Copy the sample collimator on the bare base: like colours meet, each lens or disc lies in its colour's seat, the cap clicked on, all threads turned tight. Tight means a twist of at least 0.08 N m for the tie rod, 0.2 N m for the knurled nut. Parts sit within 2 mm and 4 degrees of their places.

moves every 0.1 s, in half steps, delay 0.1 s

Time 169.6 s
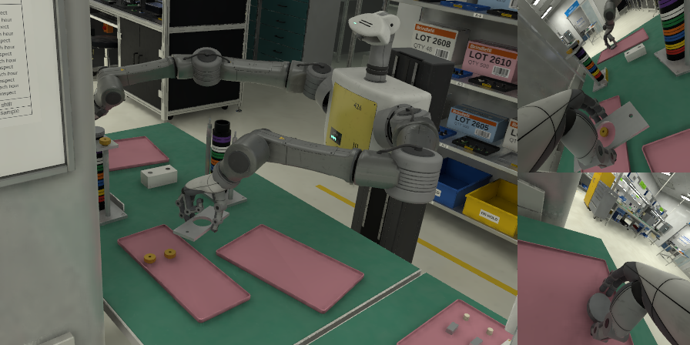C525 R368684656500600500400500507058t513514634i526588635m507588636r489543572e469614695 L483660521500600499590500456053t513484634i526415635m507415635r489455561e591608493

L507434593503468501500t501482497
L506434592503468501500t501482497
L506436592502466499500t501482497
L506438592502466499500t501482497
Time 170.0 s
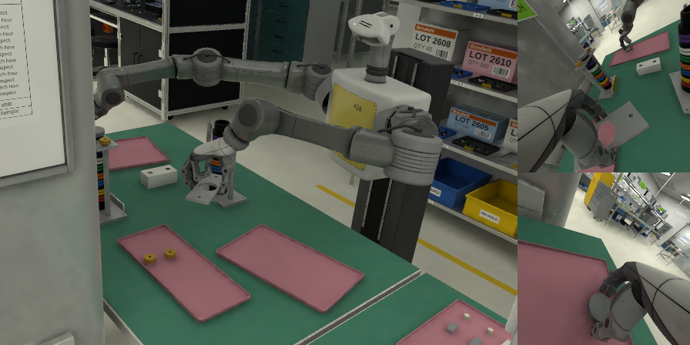C525 R368683656500600500400500507058t513514634i526588635m507588636r489543572e469615695 L484647540500600500598500479053t513484634i526415635m507415635r489453560e589599494

L506436592500466500500t501482497
L506436590500466500500t501482497
L506436592500466500500t501482497
L506436592502466499500t501482497e434444552
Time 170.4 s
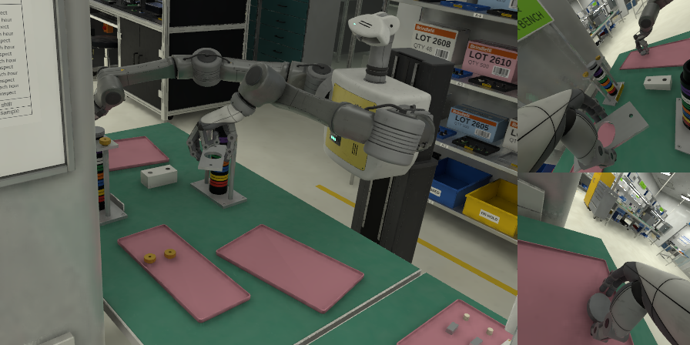C525 R368684656500600500400500507058t513514634i526588635m507588636r489543572e469615695 L485634559500600500600500504053t513484634i526415635m507415635r489453560e580592500

L507440593502466499500t501482497
L508444595500468500500t501482497
L507454600500468500500t501482497
L508464602500466500500t501482497
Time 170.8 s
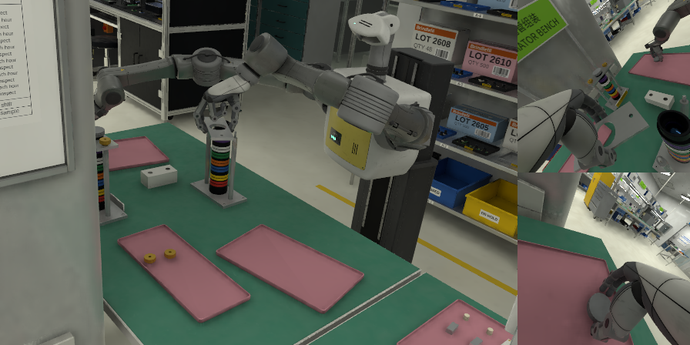C525 R368684656500600500400500507058t513514634i526588635m507588636r489543572e469615695 L486622579499600500596501528053t513484634i526415635m507415635r489453560e566580512

L507482600500466500500t501482497
L507500593500468500500t501482497e438466591
L506516574500468500500t501482497
L508524555500468500500t501482497
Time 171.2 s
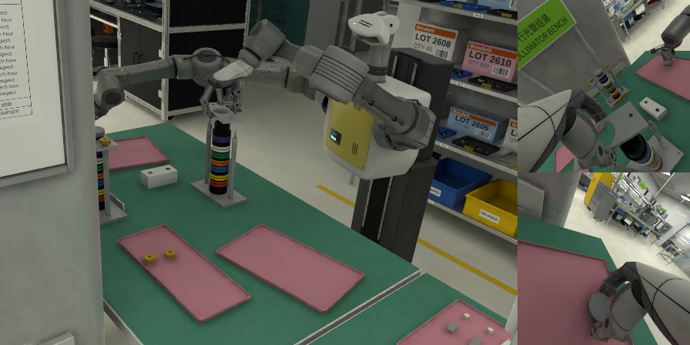C525 R368684656500600500400500507058t513514634i526588635m507588636r489543572e469615695 L487620600500600500587500550053t513484634i526415635m507415635r489453560e553570530

L506524532500472500500t501482497
L505520513500480500500t501482497
L503510501t501482497
Lt501482497
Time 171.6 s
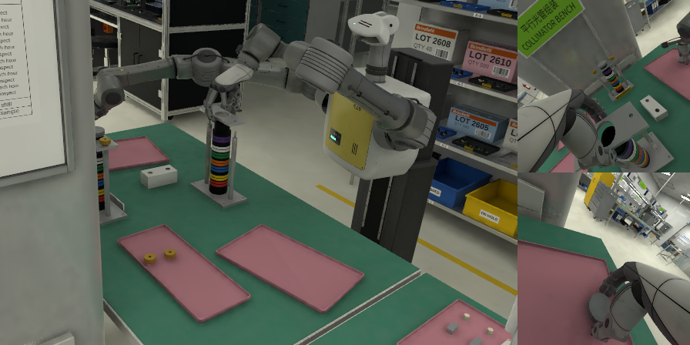C525 R368684656500600500400500507058t513514634i526588635m507588636r489543572e469615695 L487625606500600500576501565053t513484634i526415635m507415635r489453560e546569541

L504498499500500500500t501482497
Lt501482497
Lt501482497
Lt501482497
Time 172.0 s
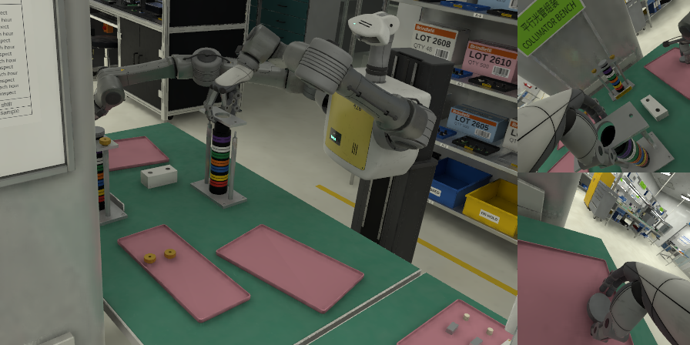C525 R368684656500600500400500507058t513514634i526588635m507588636r489543572e469615695 L487626606500600500576500565053t513484634i526415635m507415635r489453560e546569542

Lt501482497
Lt501482497
Lt501482497
Lt501482497
Lt501482497
L506496498t501482497
Lt501482497
L504498499t501482497
Lt501482497
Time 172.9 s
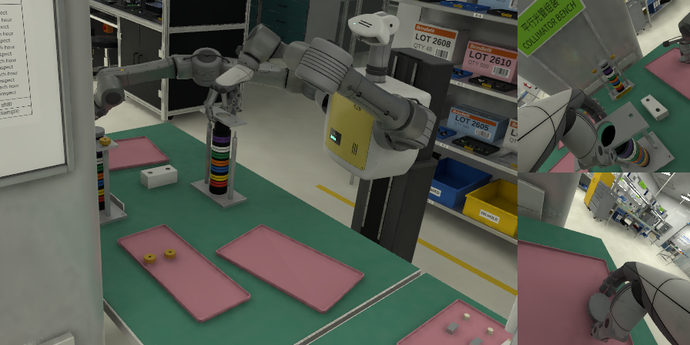C525 R368684656500600500400500507058t513514634i526588635m507588636r489543572e469615695 L487625605500600500576500565053t513484634i526415635m507415635r489453560e546569541

Lt501482497
L504500499502498499500t501482498m499508499
L504508499502496499500t501482498
L503514497502494499500t501482497
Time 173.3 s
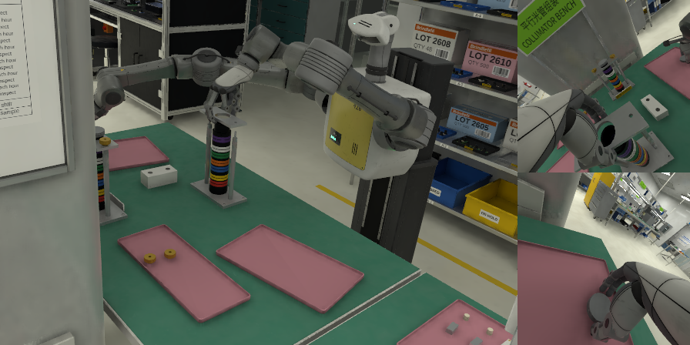C525 R368684656500600500400500507058t513514634i526588635m507588636r489543572e469615695 L487626605500600500575500566053t513484634i526415635m507415635r489453560e546569541

L504516499t501482497
L504512499t501482497
L504508500t501482497m500509498
L506506500t501482497
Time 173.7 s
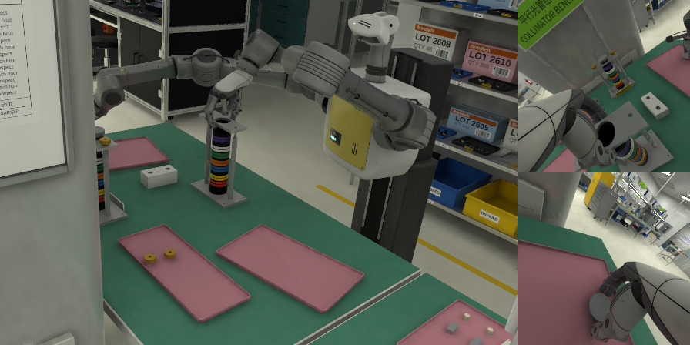C525 R368684656500600500400500507058t513514634i526588635m507588636r489543572e469615695 L487630605500600501574499567053t513484634i525415635m507415635r489453560e545571541

L506508500t501482497
L504512499t501482497
L504516499t501482497
L504516499t501482497i500509499
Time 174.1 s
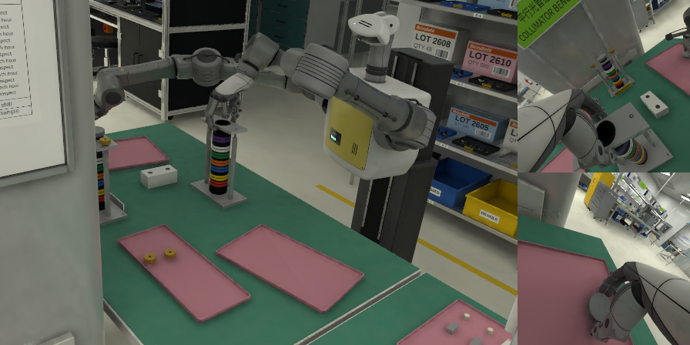C525 R368684656500600500400500507058t513514634i526588635m507588636r489543572e469615695 L488632605500600501574499567053t513484634i525415635m507415635r489453560e544572541

L504512499t501482497
L504508500t501482497
Lt501482497
Lt501482497
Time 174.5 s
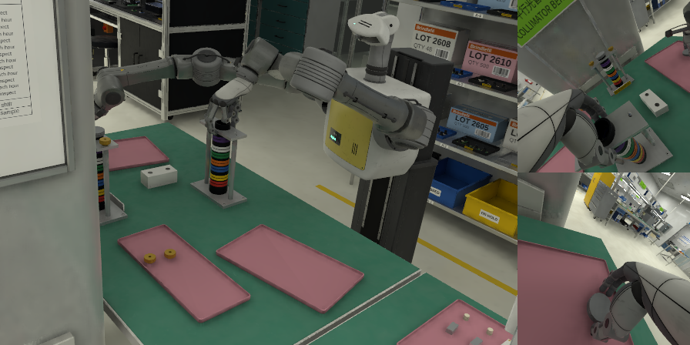C525 R368684656500600500400500507058t513514634i526588635m507588636r489543572e469615695 L488635605500600501574499567053t513484634i526415635m507414635r489453560e543574541

Lt501482497
Lt501482497
Lt501482497
Lt501482497
Lt500491499i499505500m500505499
Lt500501500i500501500m500501500
L502496499i500499500m500499500
hold
Lt500501500i500499500m500499500
L504498499i500499500m500499500
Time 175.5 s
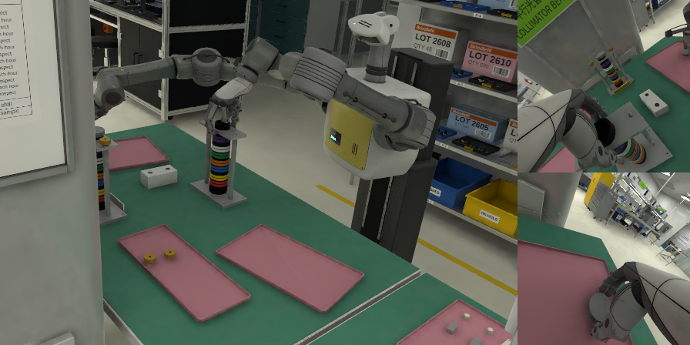C525 R368684656500600500400500507058t513514634i526588635m507588636r489543572e469615695 L488635605500600501574499567057t513486634i526413635m507412635r489453560e543574541

L504490499t499505500i500495500m500495500
L504476499t499506500i500494500m500494500r500502505
L504458488500502500500m500496500r500503507
L506446470500504500500t500502500r500503507
L508446441500504500500r500501506
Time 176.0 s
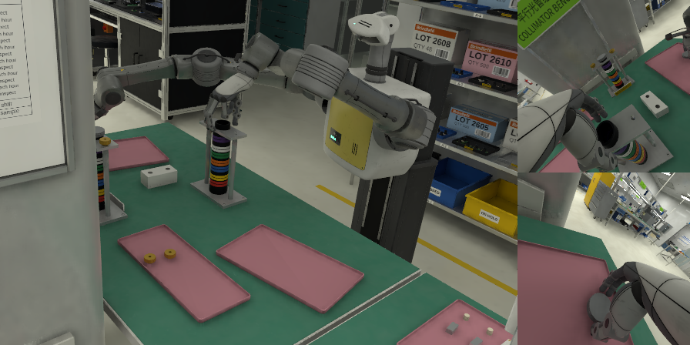C525 R368684656500600500400500507058t513514634i526588635m507588636r489543572e469615695 L488630605500600501574499567068t512491634i526407635m507407635r489456565e545572540

L511460415500504500500i499500500e553492435
L509482398500504500500
L503502394500504500500r500500501
L496520397500504500500
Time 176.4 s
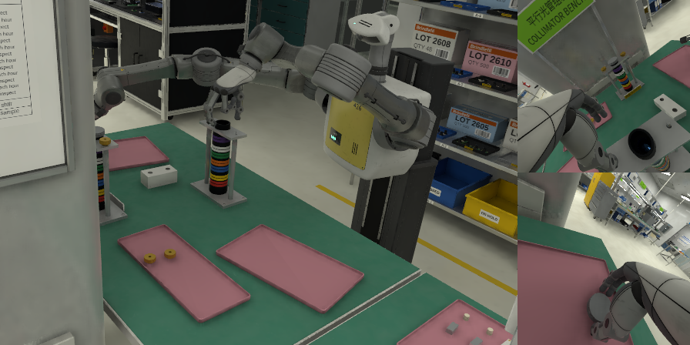C525 R368683656500600500400500507058t513514634i526588635m507588636r489543572e469615695 L489622589500600501576499564068t512492634i525407635m507407635r489457570e555570528

L488534400500504500500
L482546406498504501500
L476556413498506501500
L472562419e520548463
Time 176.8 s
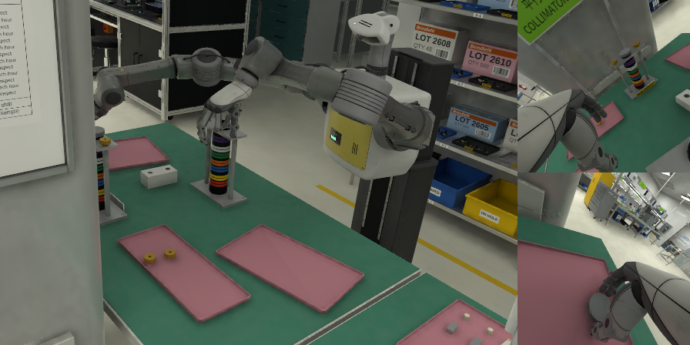C525 R368684656500600500400500507058t513514634i526588635m507588636r489543572e469615695 L486629568501600501579499562068t512492634i525407635m507407635r489457571e564578514

L470564419501504502500
L471566421501504502500
L471566421499504503500
L469568422499504503500
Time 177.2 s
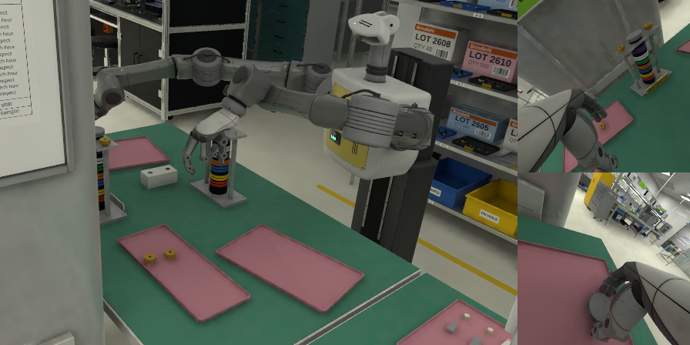C525 R368684656500600500400500507058t513514634i526588635m507588636r489543572e469615695 L480642551501600501581499559068t512492634i525407635m507407635r489457571e569588507

L469568422499504503500
L469566424501504502500
L469566424501506502500e504546488
L468566426e501544491
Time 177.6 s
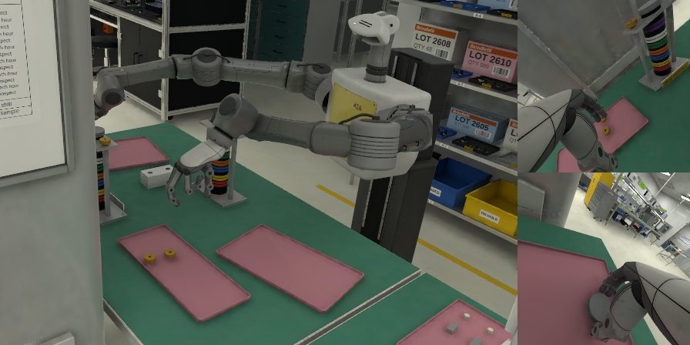C525 R368684656500600500400500507058t513514634i526588635m507588636r489543572e469615695 L473657535501600500583499556068t512492634i525407635m507407635r489457571e571599502

L470564432499504503500e496544495
L477560444499504503500e493540498
L483552459499504503500
L488540474499504503500
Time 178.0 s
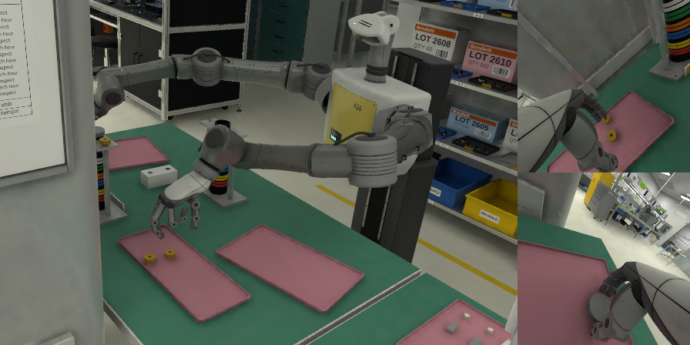C525 R368684656500600500400500507058t513514634i526588635m507588636r489543572e469615695 L466671521501600500585499553068t512492634i525407635m507407635r489457571e571607501

L495530487
L500516494501502502500
L502506499
hold
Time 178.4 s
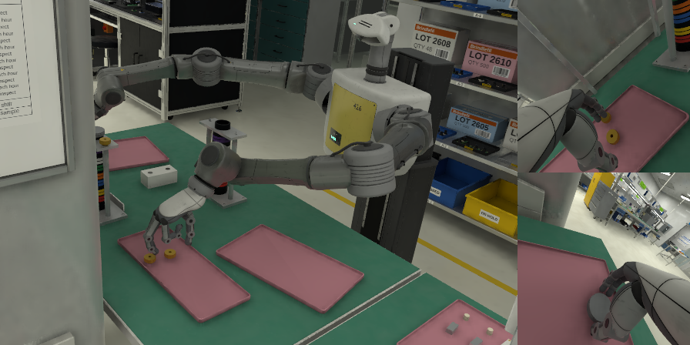C525 R368684656500600500400500507058t513514634i526588635m507588636r489543572e469615695 L465678517500600500586500551068t512492634i525407635m507407635r489457571e571611501

hold
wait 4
L501498502
hold
hold
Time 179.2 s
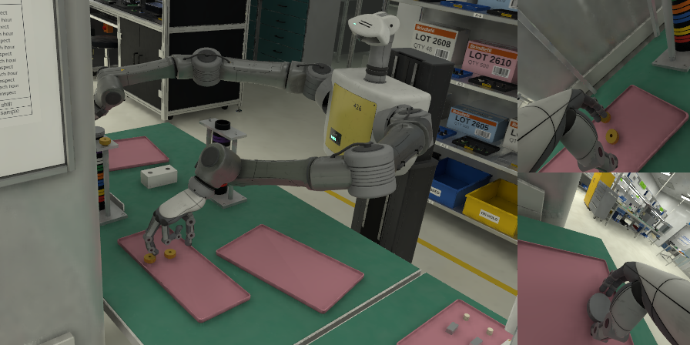C525 R368684656500600500400500507058t513514634i526588635m507588636r489543572e469615695 L465678517500600500586500551068t512492634i525407635m507407635r489457571e571611501

hold
Lt501497500i500504500m500504500
L502500499t501493500i500507500m500507500
Lt502490500i500510500m500510500
Lt502489500i500510500m500510500
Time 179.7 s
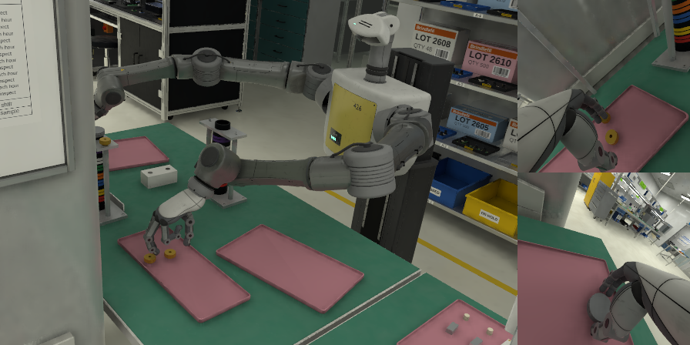C525 R368684656500600500400500507058t513514634i526588635m507588636r489543572e469615695 L464678517500600500586500551059t512487634i525412635m507412636r489457571e571611501

Lt502490500i500511500m500510500
Lt501492500i500505500m500505500
Lt500498500i500504500m500504500
Lt500498500
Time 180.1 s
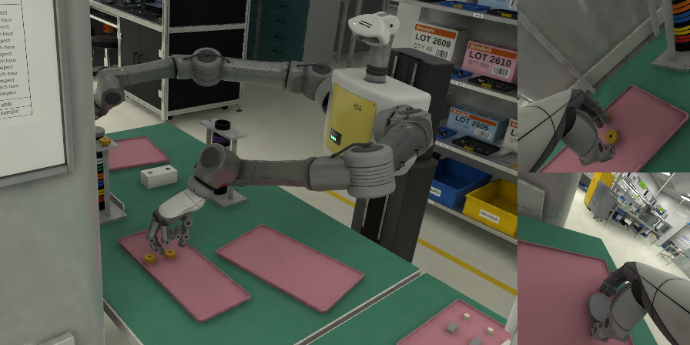C525 R368684656500600500400500507058t513514634i526588635m507588636r489543572e469615695 L464678517500600500586500551036t514476634i525423635m507422636r489457571e571612501

Lt500498499i500503499m500503499
Lt500500501i500501500m500501500
Lt500499500i500501500m500501500
L503500501t500493499i500503500m499503499r500500498
L503510501t500499500i500499500m500499500r500500501
L503522501r500500501
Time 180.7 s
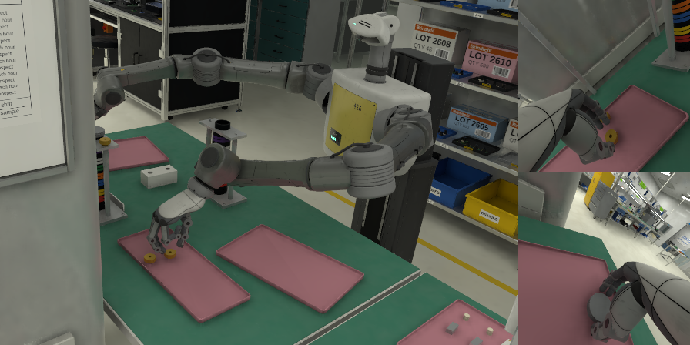C525 R368684656500600500400500507058t513514634i526588635m507588636r489543572e469615695 L464678517500600500586500551028t515471634i525427635m507427635r489457570e571612501

L501524502
L501516502
L503508501t500501500
hold
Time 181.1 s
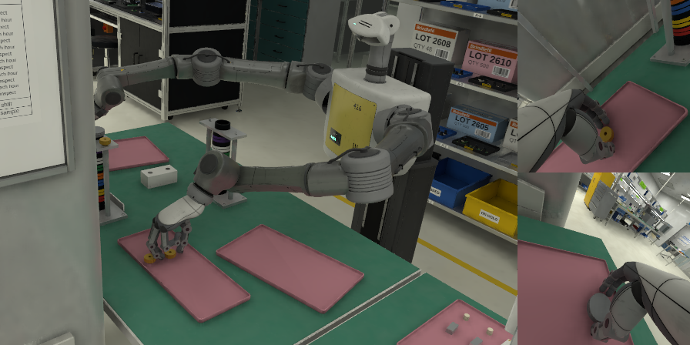C525 R368684656500600500400500507058t513514634i526588635m507588636r489543572e469615695 L464683517500600500586500551033t515474634i525424635m507424635r489457571e570614501

hold
hold
hold
L502500499t500498500i500501500m500501500
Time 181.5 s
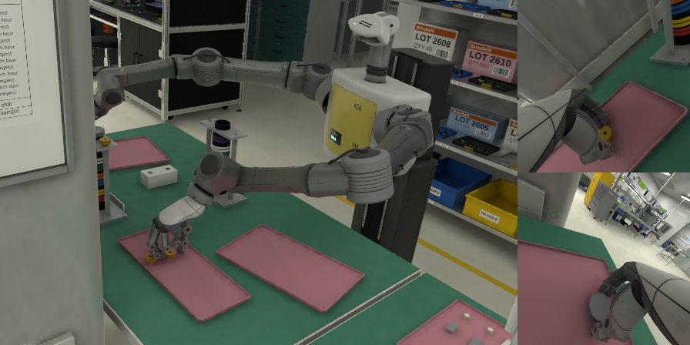C525 R368684656500600500400500507058t513514634i526588635m507588636r489543572e469615695 L464683517500600500586500551033t514474634i525424635m507425635r489457571e570615501

L502502499t501495500i500504500m500504500
Lt501495500m500504500
Lt501495500i500504500m500504500
Lt501496500i500504500m500504500
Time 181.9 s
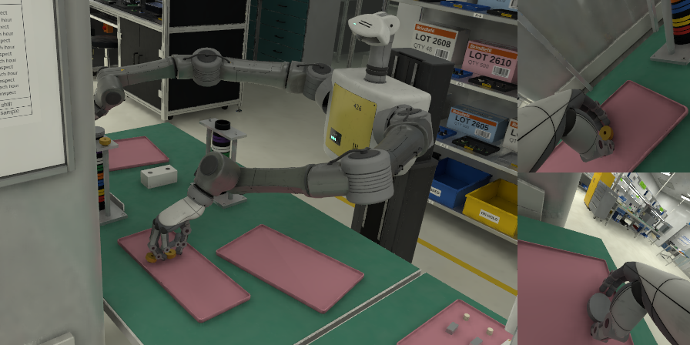C525 R368684656500600500400500507058t513514634i526588635m507588636r489543572e469615695 L464683517500600500586500551025t515470634i525428635m507429635r489457571e570615501

Lt500501500i500504500m500504500
Li500504500m500499500
Li500505500
Li500505500
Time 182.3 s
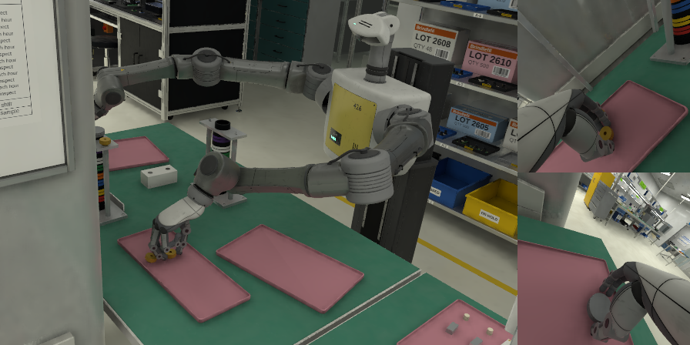C525 R368684656500600500400500507058t513514634i526588635m507588636r489543572e469615695 L464683517500600500586500551023t515471634i525432635m507430635r489457571e570615501

L503496501t500496499i500501500m500502500
L503484503t501490498i500501499m500505499r500500498
L502468510t502484496i499504498m499507498r500500497
L503452531500498500500t501488497m499505498r500500497e486472509
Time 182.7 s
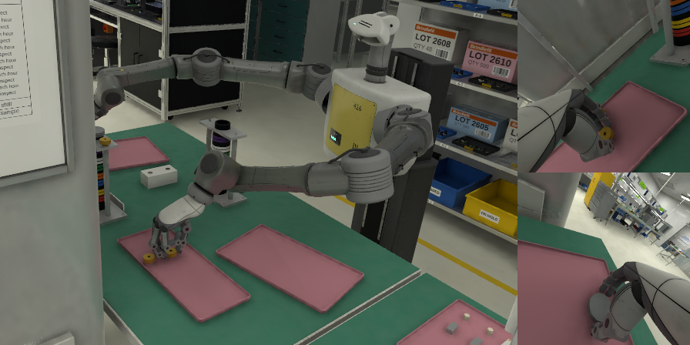C525 R368684656500600500400500507058t513514634i526588635m507588636r489543572e469615695 L464681518500600500586500551020t515469634i526433635m507431635r489457570e570614501

L504444552500496500500t501488497i499506498m500506498r500500497e481466513
L503438571500496500500t501488497i499507498m500507498r500500497e473468519
L502436585500496500500t501487497r500500497e465468526
L501436589499496498500t501487496m500507497r500500497
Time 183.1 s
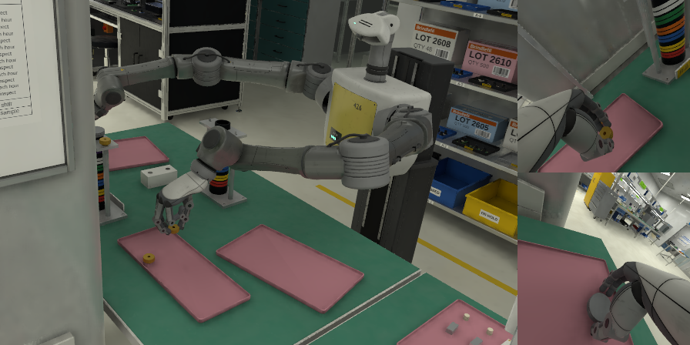C525 R368683656500600500400500507058t513514634i526588635m507588636r489543572e469614695 L465670529500600500584500554019t516468634i526434635m507431635r489457566e568608503

L504436590499496498500t501487496r500499497
Rm500501500 L504436590500496500500t501487496r500499497
L503438588500496500500t501487497r500499497
L503438588t500487497r500499498e458460543
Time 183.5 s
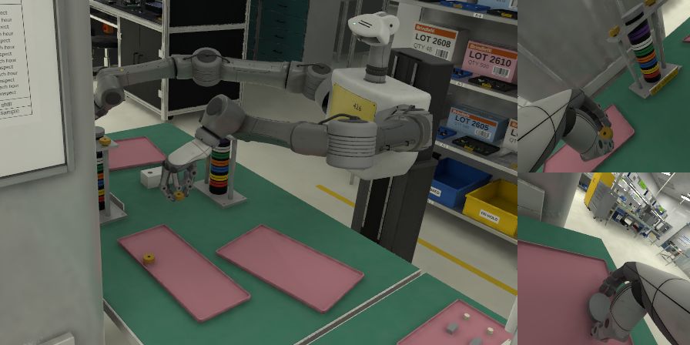C525 R368684656500600500400500507058t513514634i526588635m507588636r489543572e469615695 L465657548499600500583501556019t516468634i526434635m507432635r489456563e561601509

L503438588499496498500t500487497
L503436588500496500500t501486496r500498499
L503436588502496499500t501486496
L505438588502496499500t500486496
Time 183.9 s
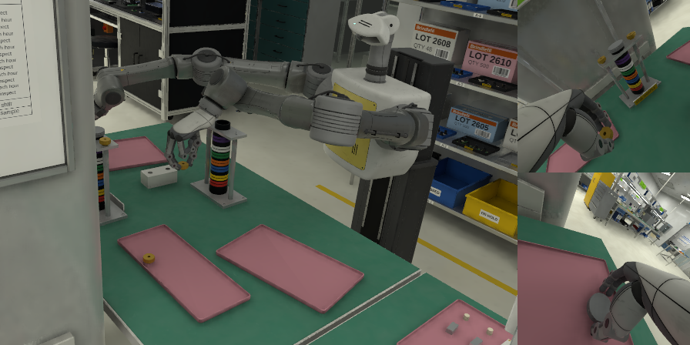C525 R368684656500600500400500507059t513514634i526588635m507589635r489543572e469615695 L465644567499600500581501558019t515468634i526434635m507432635r489454561e553592518

L508438589500496500500t500486496e463458561
L510442590500496500500t500486496e463458567
L513446593500496500500t500486496e466462568
L520456595500496500500t500486496e469468567
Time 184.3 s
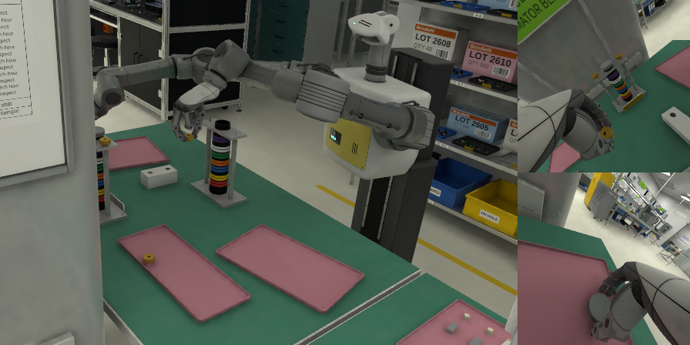C525 R368684656500600500400500507059t513514634i526588635m507589635r489543572e469614695 L466632586500600500579500561019t516468634i526434635m507432635r489453560e546583530

L529462596500496500500t500486496
L536474591t500486496
L538484584500496500500t500486496
L537494570t500486496
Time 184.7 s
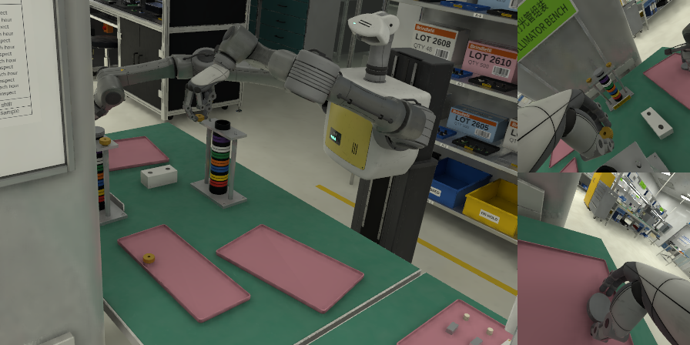C525 R368684656500600500400500507059t513514634i526588635m507589635r489543572e469615695 L472626606500600500578501563019t516468634i526434635m507432635r489453560e540576544

L533498554502496499500t500486496
L527500537t500486496e494486530
L518500521t500486496e499482522
L510498509t500486496e500488513
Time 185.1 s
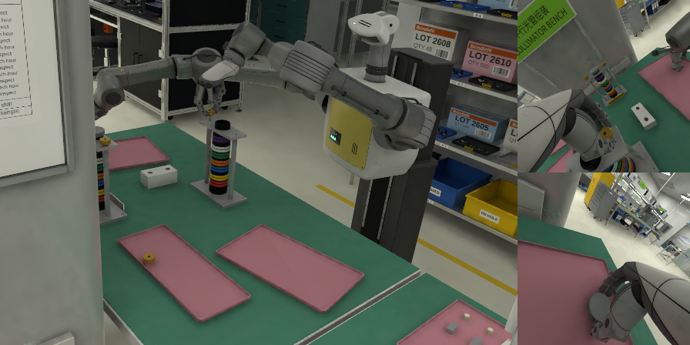C525 R368684656500600500400500507059t513514634i526588635m507589635r489543572e469615695 L477626616500600500576500565019t516468634i526434635m507432635r489453560e538573552

L505498502500500500500t500486496
Lt500486496
Lt500487496
Lt500487496
Lt500487496
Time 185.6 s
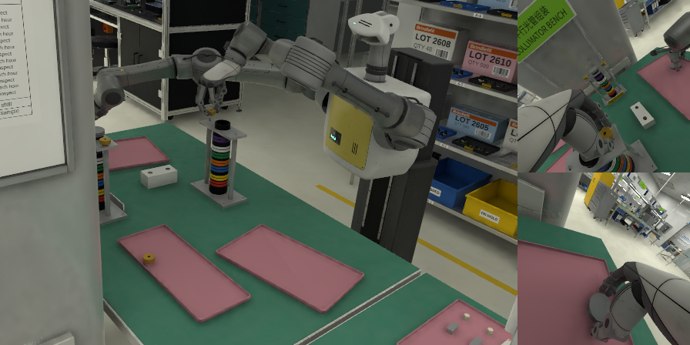C525 R368684656500600500400500507059t513514634i526588635m507589635r489543572e469615695 L478626617500600500576500565019t516468634i526434635m507432635r489453560e538571553

Lt500486496
Lt500487496
Lt500487496
Lt500487496
L504498499t500487497
Lt500487497
Lt500487497
L504498499t500486496
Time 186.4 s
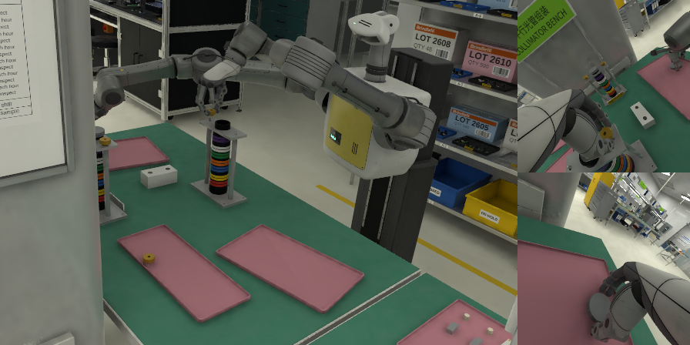C525 R368684656500600500400500507059t513514634i526588635m507589635r489543572e469614695 L478626617500600500576500565019t515468634i526434635m507432635r489453560e538571553

Lt500486496
Lt500486496
L504502499t500487496
L501510497t500487496
L499516498t500487496
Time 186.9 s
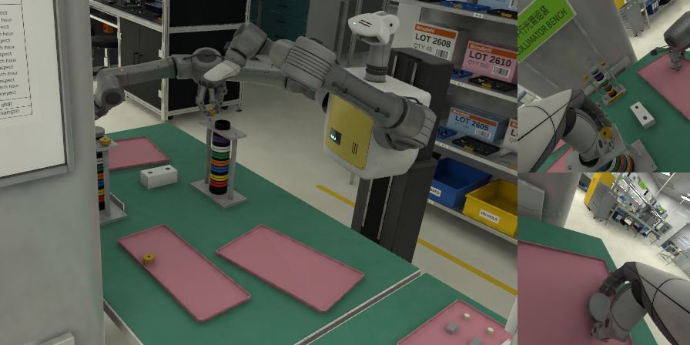C525 R368684656500600500400500507059t513514634i526588635m507589635r489543572e469614695 L478626617500600500576500565019t516468634i526434635m507432635r489453560e538571553

L500518500t499487496
L502514499t499487496
L504508499t499487497
Lt499486497
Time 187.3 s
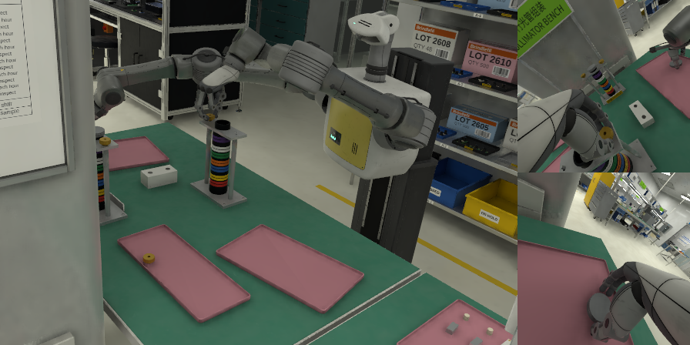C525 R368684656500600500400500507059t513514634i526588635m507589635r489543572e469614695 L477630617500600500576500565019t515468634i526434635m507432634r489453560e537573553

Lt499486496
Lt499486496
Lt499487496
Lt499487496
Lt499487496
Lt499487496
Lt500493498i499503499m500503499
L505500496t500500501i500500501m500501500
L504498494t500501500i500499500m500499500
hold
Lt500500499i500499499m500499500
Li500499500m500498500
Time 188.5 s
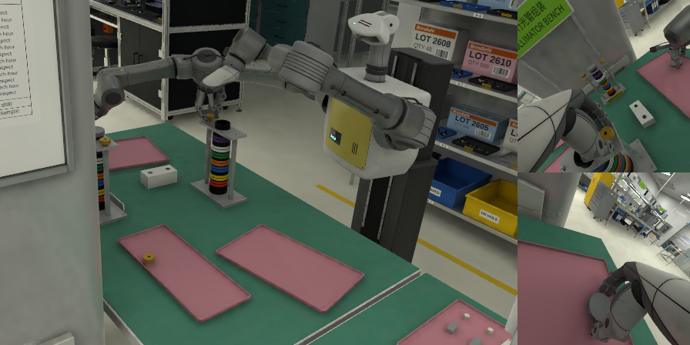C525 R368684656500600500400500507059t513514634i526588635m507589635r489543572e469614695 L478630616500600500576500565022t515471634i526433636m507431635r489453560e537573552

L518498496t499504500i500495500m500495500
L542498493i500493500r500502505
L529498510i500494499r500503507
L484498549t500501500i499500499m500498501r500503507
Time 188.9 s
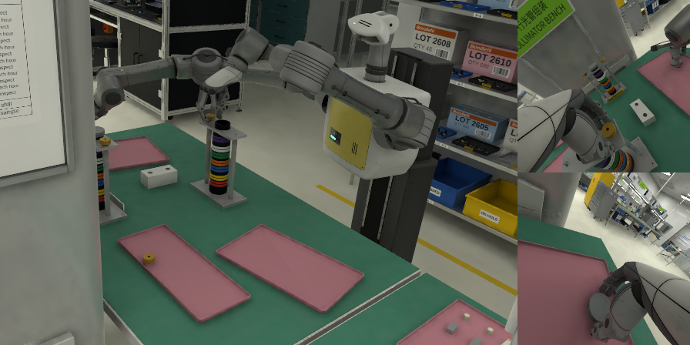C525 R368684656500600500400500507059t513514634i526588635m507588635r489543572e469614695 L481630616499600500576500565032t515474634i527424636m507427635r489454561e538573551

L448498549t500499500r500501506
L438500506i499506499m500502500
L469500452500500500500i500502500m500505499
L522498421r500500501e527500430
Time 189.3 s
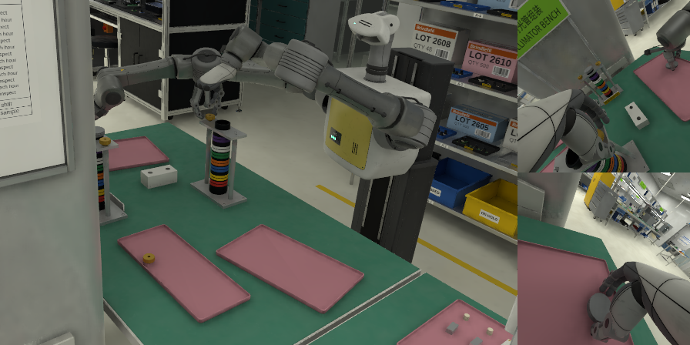C525 R368684656500600500400500507059t513514634i526588635m507588635r489543572e469615695 L474630621500600499576500565034t515474634i526424635m507424636r489457570e535574558

L560496443r500500501e531490439
L569498489t502490499e517488477
L535500547
L477500581t500499500
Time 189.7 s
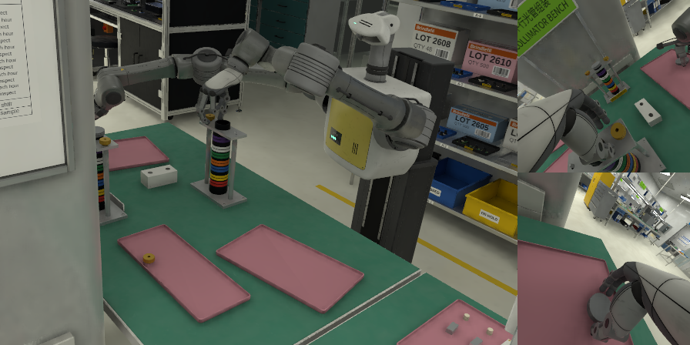C525 R369683655500600500400500507059t513514634i526588635m507589635r489543572e469614695 L482630611499600500576500565033t514474634i526425635m507425635r489456571e540573548

L443500560
L440500505i500506499m500502499
L473498450m500504499
L523498419
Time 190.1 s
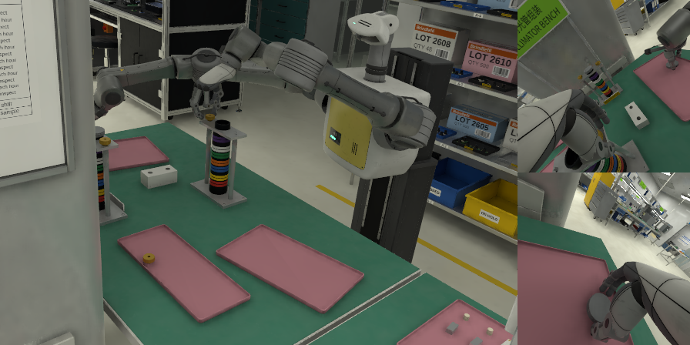C525 R368684656500600500400500507059t513514634i526588635m507588635r489543572e469614695 L473630621501600499576500565033t515474634i526425635m507424635r489456571e535574558

L558498444e530492438
L567498492t502490499
L535498549i500499500
L479500580t500499500
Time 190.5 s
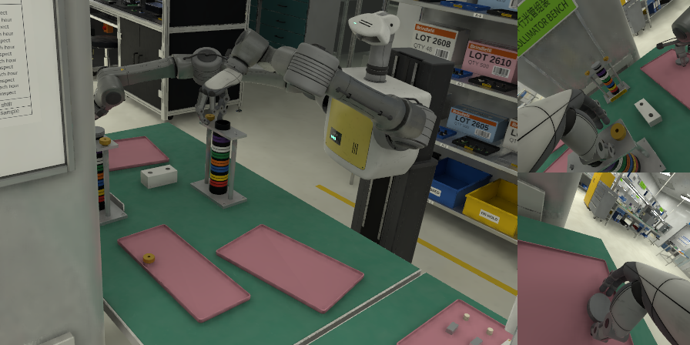C525 R368683655500600500400500507059t513514634i526588635m507589635r489543572e469614695 L481630611499600500576500565033t514474634i526425635m507425635r489456571e540573548

L443500560i500501500
L440500505i500506500
L475498450
L523498419e528502427
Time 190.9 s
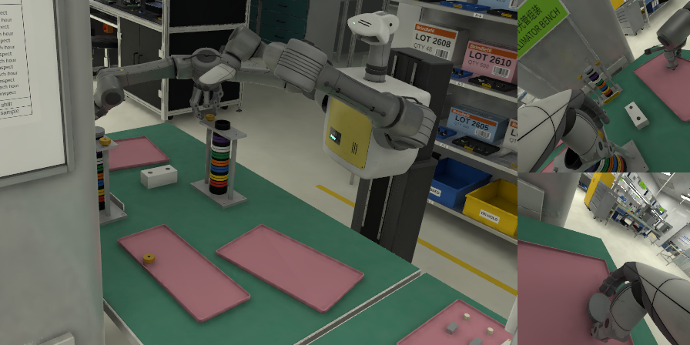C525 R368684656500600500400500507059t513514634i526588635m507588635r489543572e469614695 L473630621501600499576500565033t515474634i526425635m507424635r489456571e535574558

L558498444
L567498492t502490499
L535500549t501495499
L479500582t500499500
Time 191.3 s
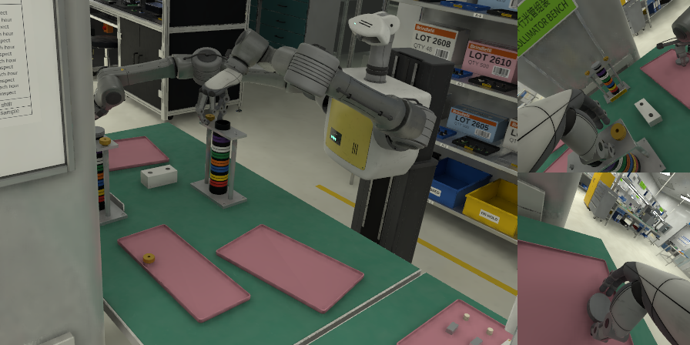C525 R368683656500600500400500507059t513514634i526588635m507589635r489543572e469614695 L481630611499600500576500565033t514475634i526425636m507425635r489456571e540573548

L443500560
L442500505i500506499
L475498450i500501500
L523498419e528500427
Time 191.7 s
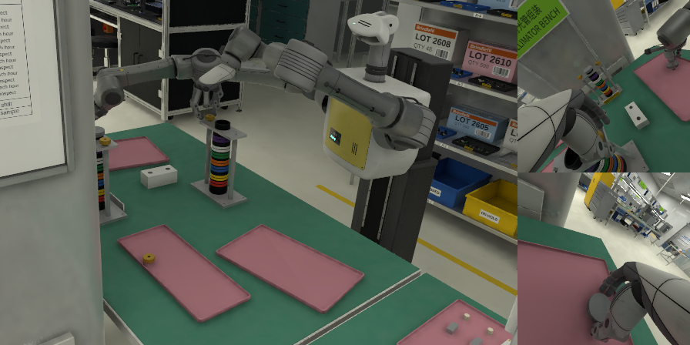C525 R368684656500600500400500507059t513514634i526588635m507588635r489543572e469615695 L473630621501600499576500565032t515474634i526425636m507424635r489456571e535574558

L558498444
L567498492t502489499
L535500549t501495499
L479500582t500499500
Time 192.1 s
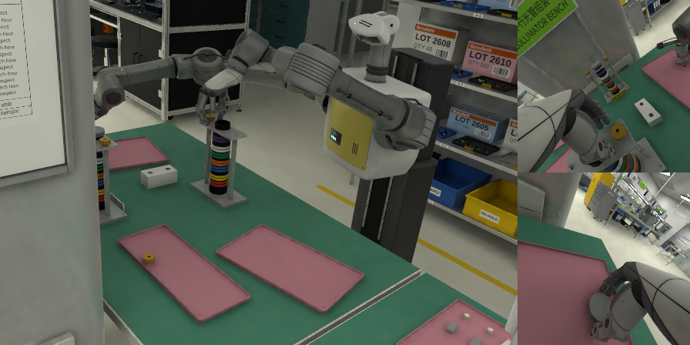C525 R368683656500600500400500507059t513514634i526588635m507589635r489543572e469614695 L481630611499600500576500565033t514474635i526425636m507425635r489456571e540573548

L443498560
L440500505t500501500i500506499
L475500450i500501500
L524498421e527500430
